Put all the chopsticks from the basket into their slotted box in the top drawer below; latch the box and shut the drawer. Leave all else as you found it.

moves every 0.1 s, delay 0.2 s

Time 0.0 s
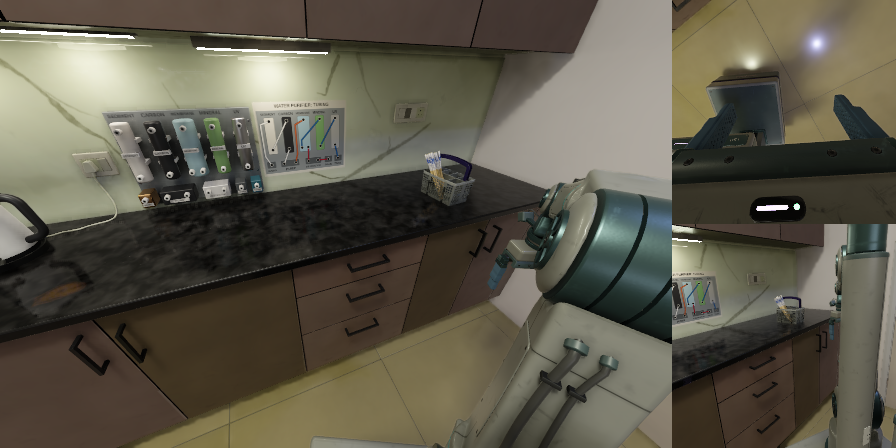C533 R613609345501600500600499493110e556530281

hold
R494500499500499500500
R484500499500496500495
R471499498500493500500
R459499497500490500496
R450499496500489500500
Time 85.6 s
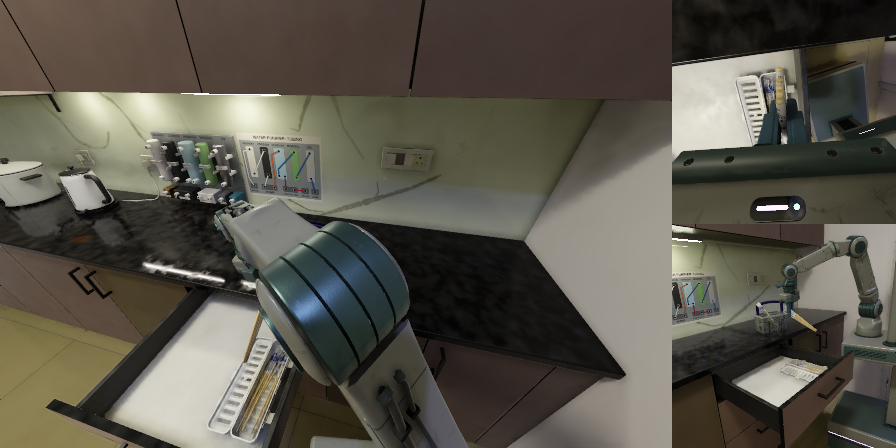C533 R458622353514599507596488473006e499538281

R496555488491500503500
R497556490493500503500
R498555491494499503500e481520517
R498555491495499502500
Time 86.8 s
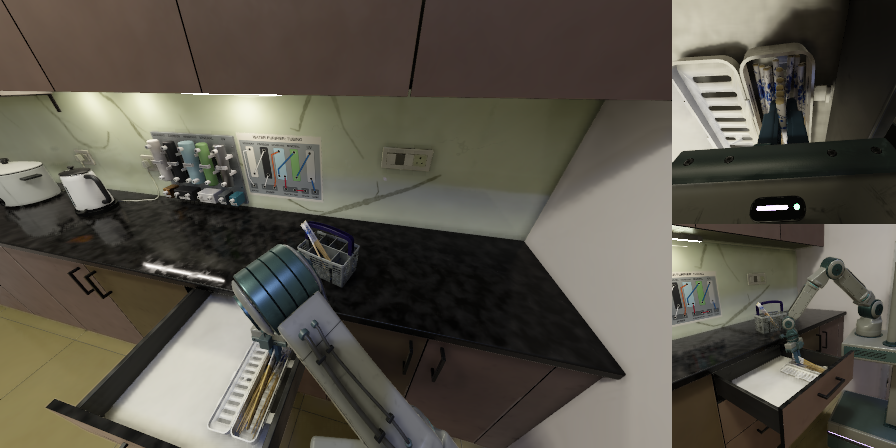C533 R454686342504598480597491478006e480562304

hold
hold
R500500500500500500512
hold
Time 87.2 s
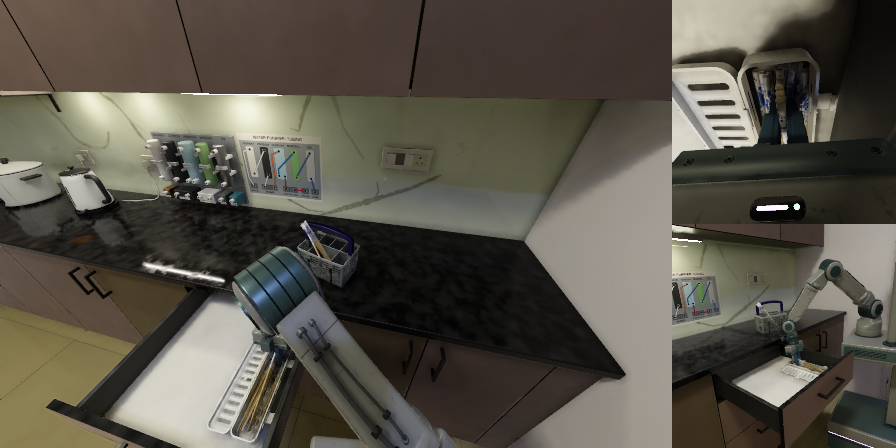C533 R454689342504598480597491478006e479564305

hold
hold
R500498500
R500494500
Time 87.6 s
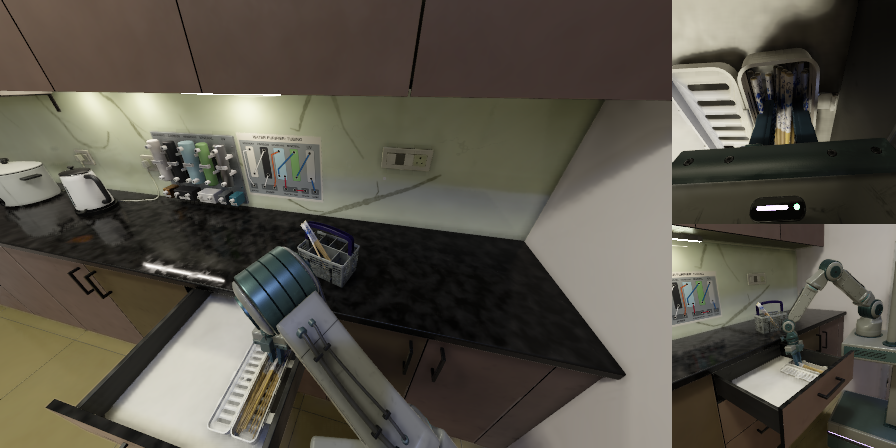C533 R454689342504598480597491478018e479564305

R500487500
R500477500500500500503
R500466501501500500505
R501456503503499498500
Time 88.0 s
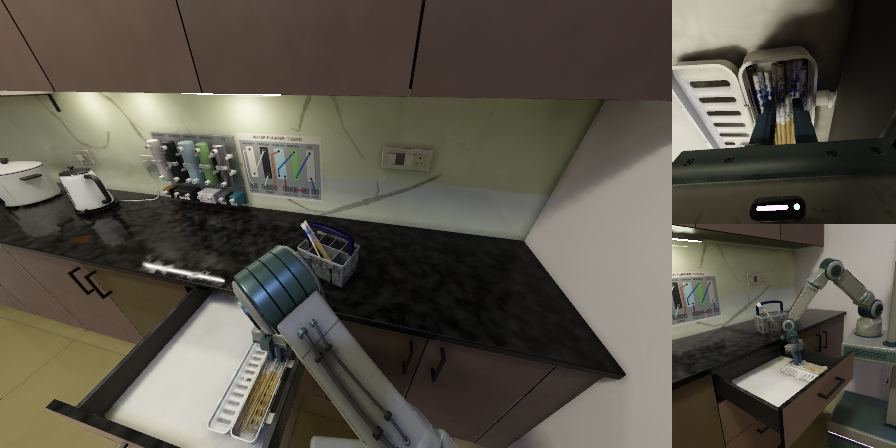C533 R454685342504598480597491478018e481561303

R502453507506498496503
R503460512510498493500
R504469517513497490503
R504475518515497489500
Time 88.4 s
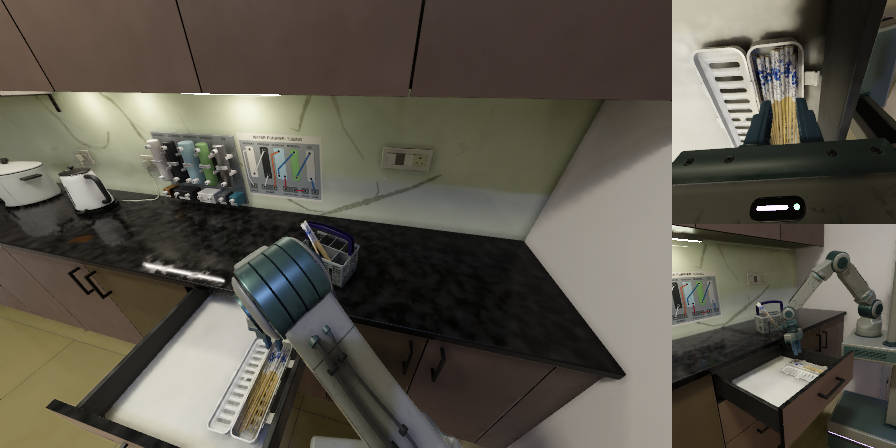C533 R454669343507599485597490479026e485553297

R504477518516497489503
R504477518516497489500
R504476519516496489503e488502477
R504476519515496490500e488503477
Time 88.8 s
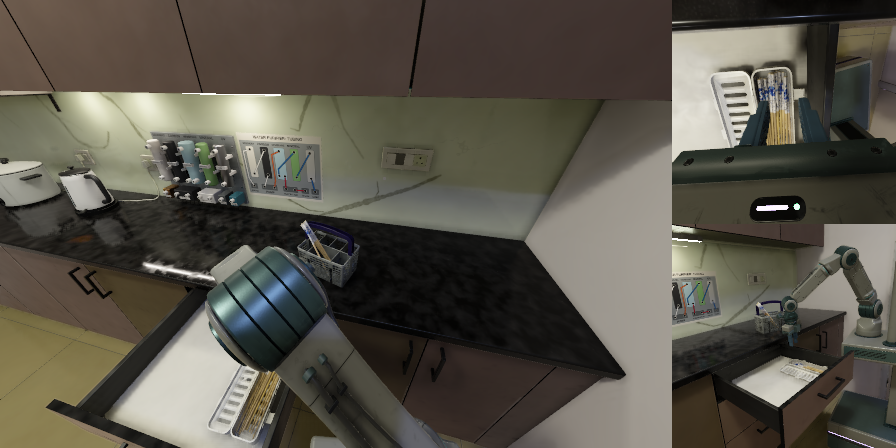C533 R456657351521598506596481479032e483550287

R503475518515497490503e489503479
R503475518516497489500
R503475518516497489500
R504475518516496490500
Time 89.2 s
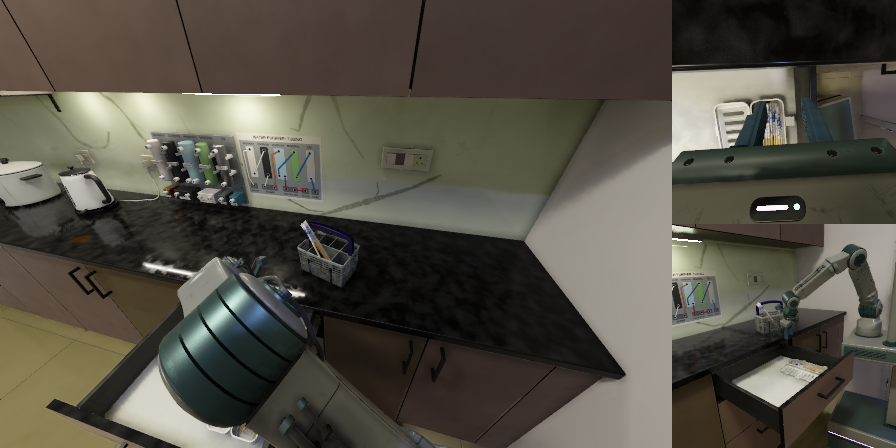C533 R457646359536588531593470478038e477552276

R504474518516496490505
R503474517515497489500
R502474517515497489503
R503474518516497490500
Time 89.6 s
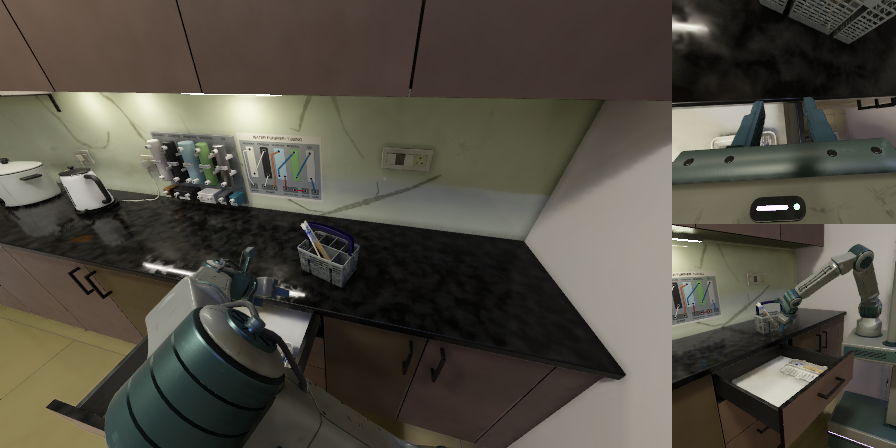C533 R459636366545575550589463475043e474554270

R503473517516497490503
R503474518516497489500
R504475519516496489500
R509479524516496490500
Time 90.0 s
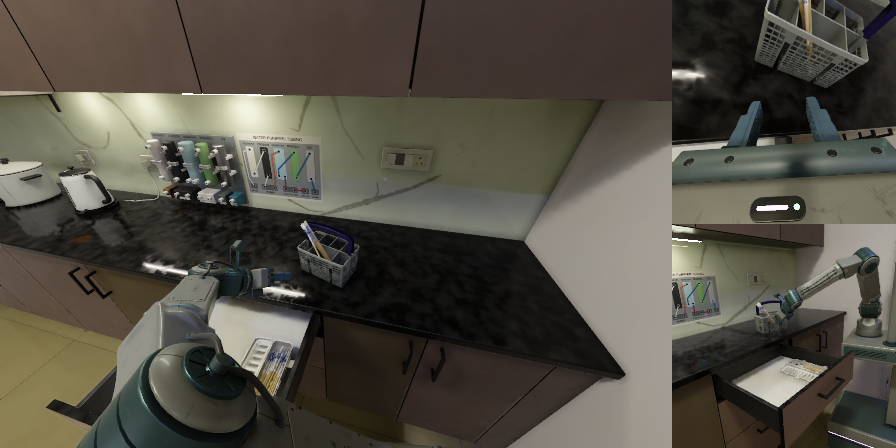C533 R460624374553551568584455469049e467560263

R515483528515497490500
R519490531514497491500
R519494530512497492500
R515496524509498494500
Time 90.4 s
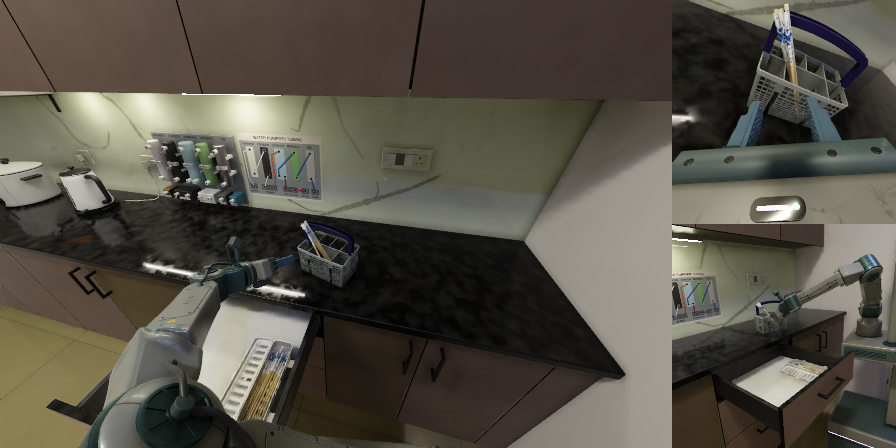C533 R464615385555527579578451462049e460570261

R511498516506499496500
R505499507
R502500501501500499500
hold
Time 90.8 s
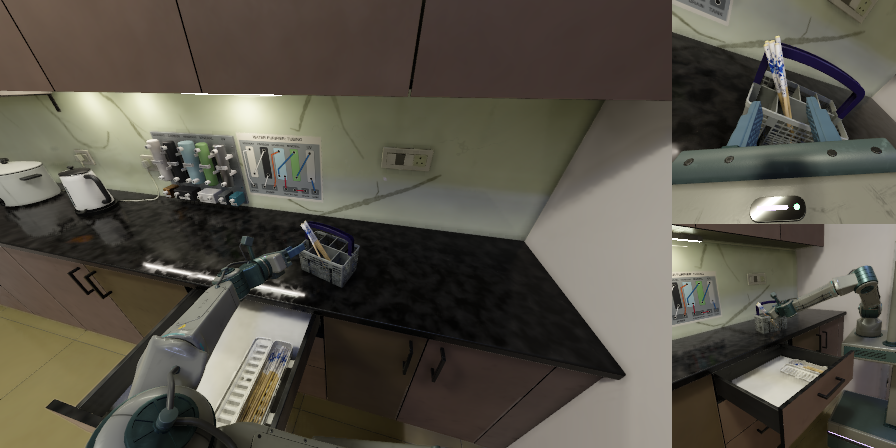C533 R470614393555514583575449458049e456577264

R500500500
R501500502500500500489
R505504509500501499500
R509507516499501498494
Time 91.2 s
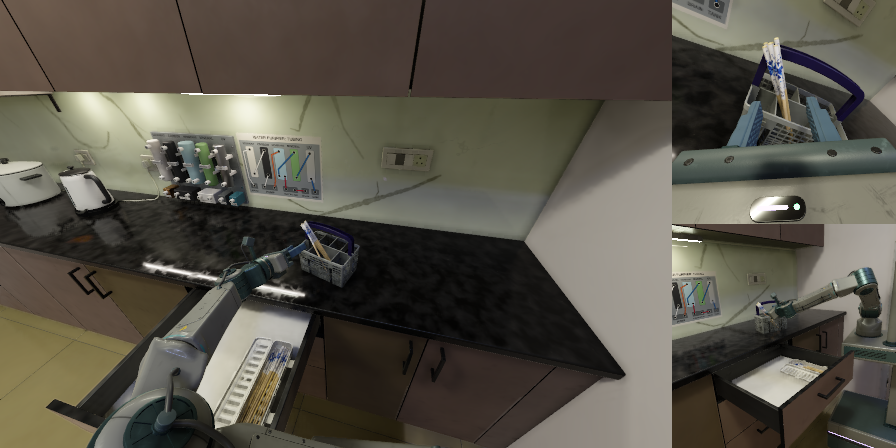C533 R470614394555512583575449458048e455579264

R512508523499501498500
R514506527499501499500
R516504529
R516501527
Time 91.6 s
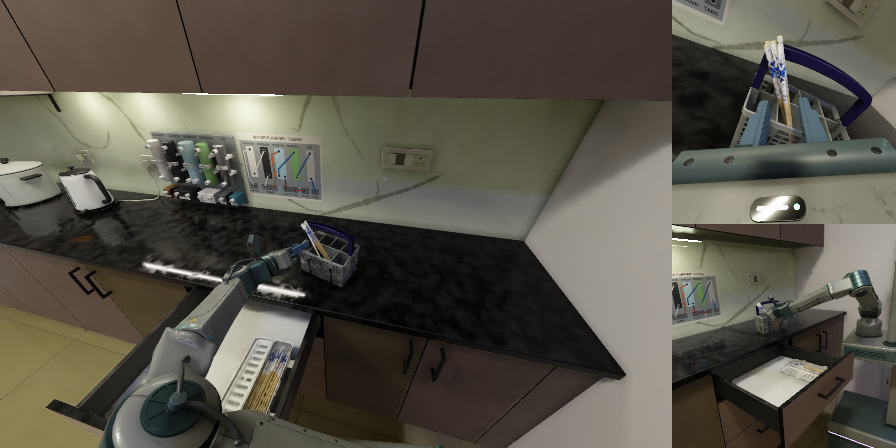C533 R473616399556512582573447457032e454581270

R514499522
R510499517500500500468
R506500509
R501500503501500501500
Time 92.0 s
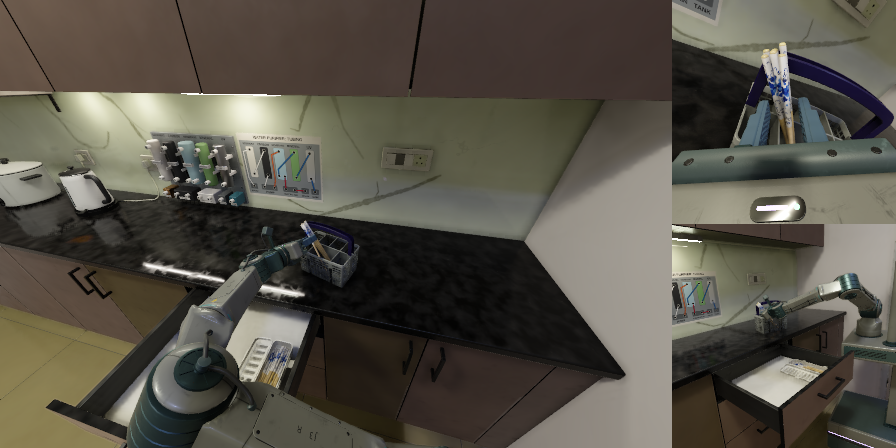C533 R480617411557512581573447457031e455584281

hold
R499500501
R499500501501499502500
hold
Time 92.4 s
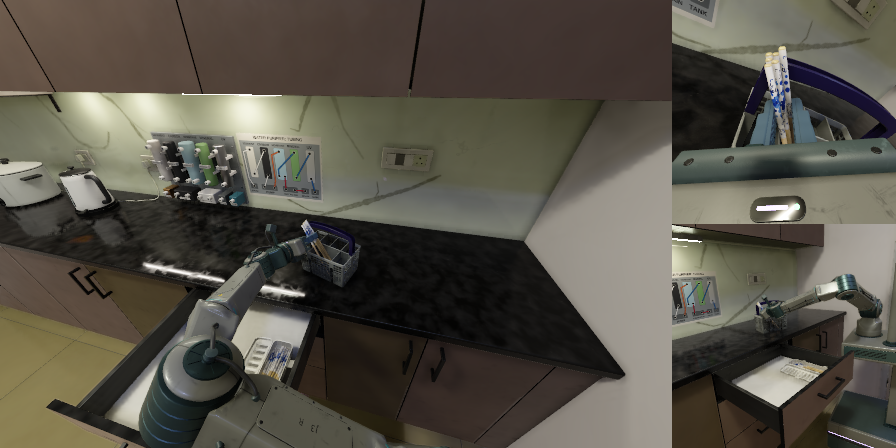C533 R481617413557511581572447456017e455584282

hold
hold
hold
hold
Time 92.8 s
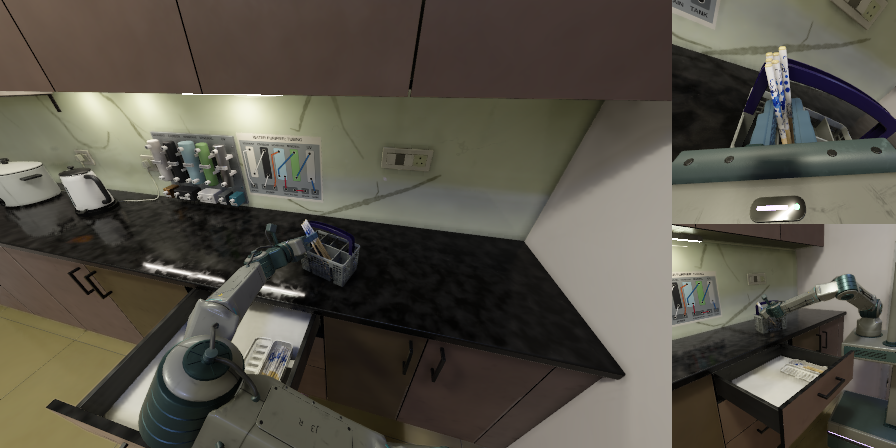C533 R481616413557511581573447456017e455584282

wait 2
R498502499500500502510
hold
R498502498
R499500498501500502474
R500500499
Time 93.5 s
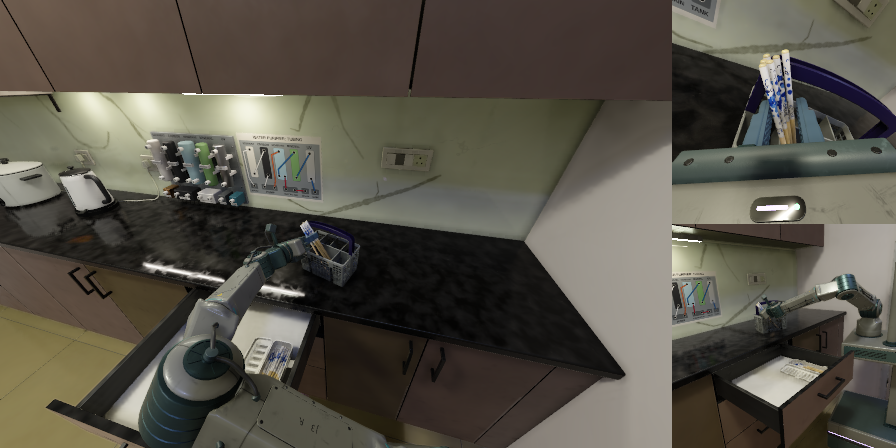C533 R480617413557512581573448456027e456584282

hold
R501502502500500500500
hold
hold
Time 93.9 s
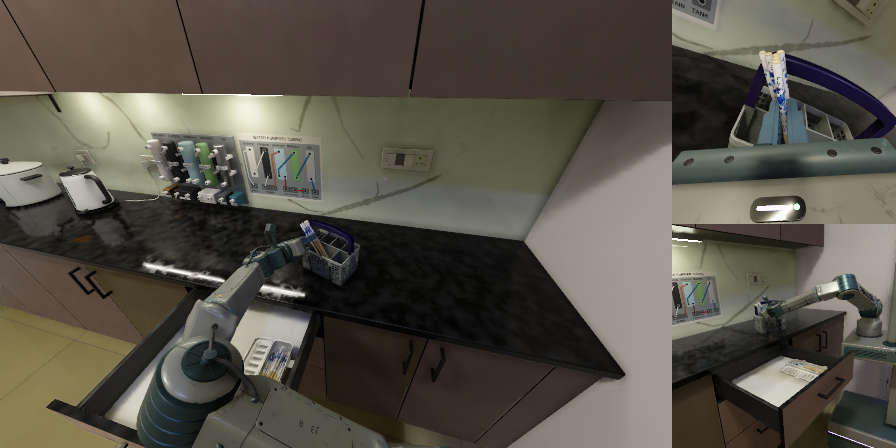C533 R480616413557512581574449456006e455584282

hold
hold
R496498497
R492492494
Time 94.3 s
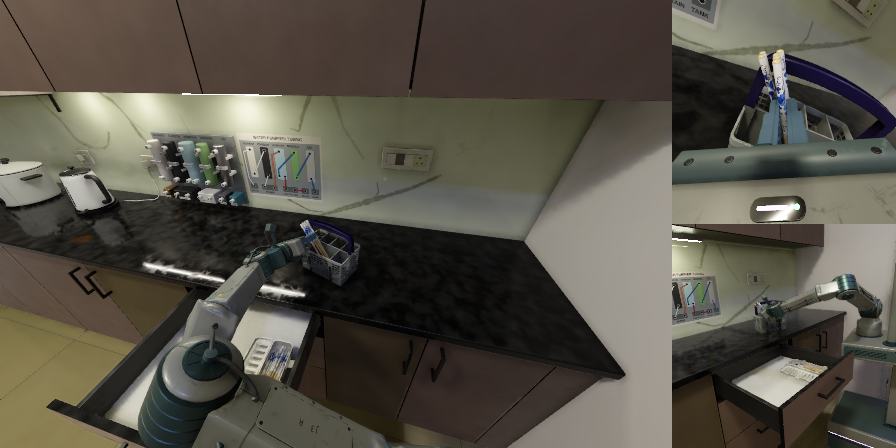C533 R480616413557512581573448456006e455584282

R489480496501500503500
R492471500502500505500
R500469499505500510500
R507472495508500513500
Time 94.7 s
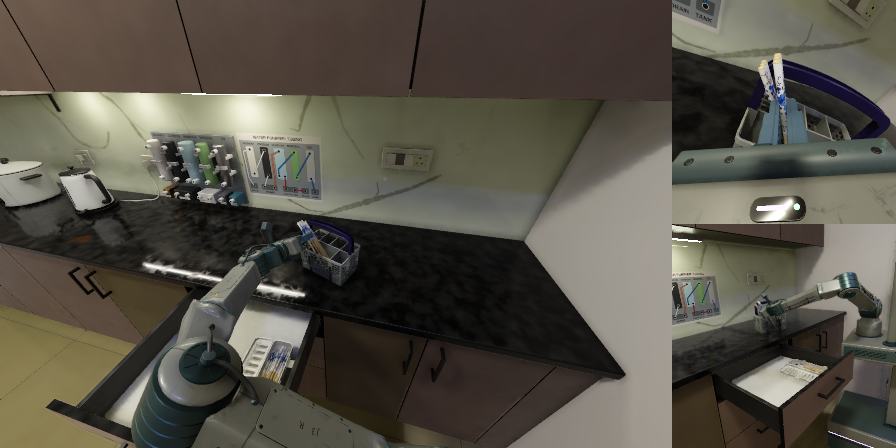C533 R477611411557513582575451456006e457579280

R513477491510500515500
R515482490510500516500
R516484490509500515500
R514486491508501513500
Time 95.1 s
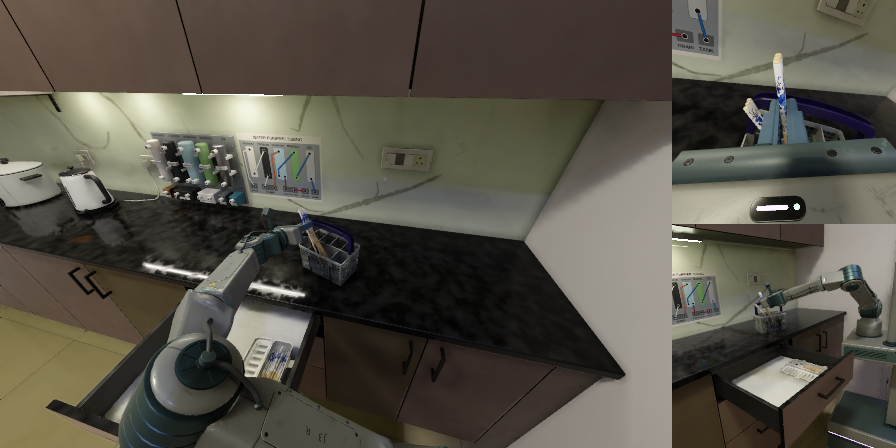C533 R479601410554514583582468452006e459574276

R511489493506501510500
R506493496504500506500
R504496498502500503500
hold
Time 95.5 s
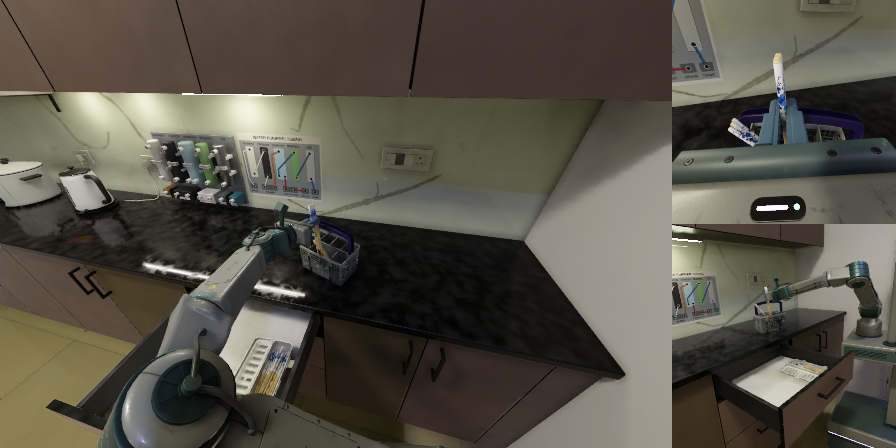C533 R485595406552515584586491449006e460571270

hold
hold
R500491499
R500479498
R501465496
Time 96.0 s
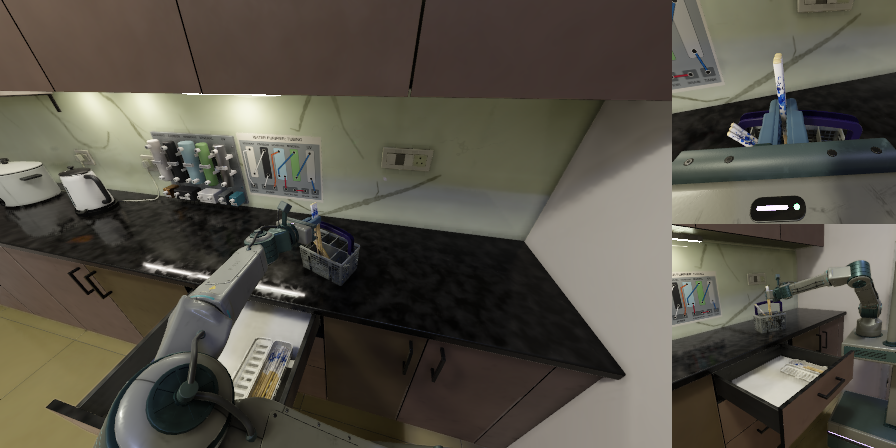C533 R486594405551514585586493449006e460570269

R501455495
R500449492499500501500
R497450489496499503500
R491464481491499505500
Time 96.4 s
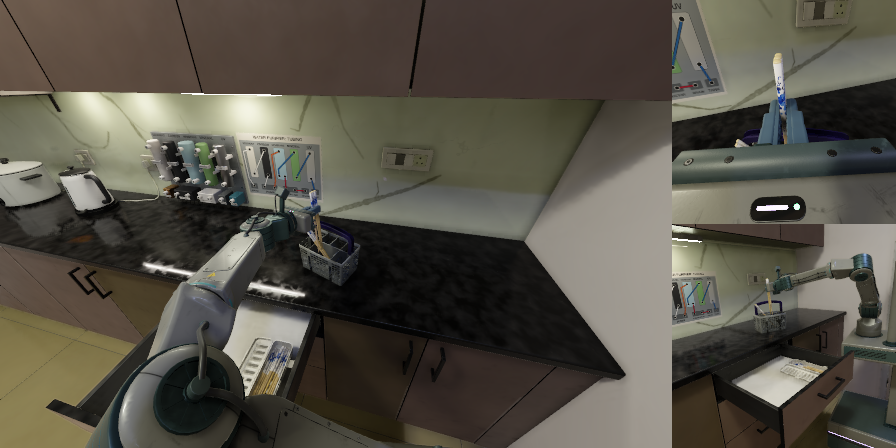C533 R486581404551515585586493449006e465563268

R486481474485498506500
R483495472483498506500
R483504472482498506500
R483513472481498507500
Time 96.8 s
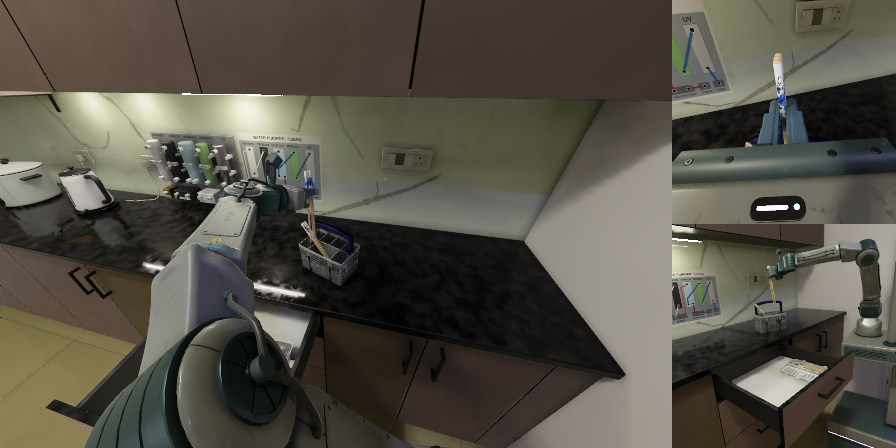C533 R482566395548532582587492452006e484544264

R483519471481498507500
R485527471482498507500
R485534471482498507500
R485540470482498507500
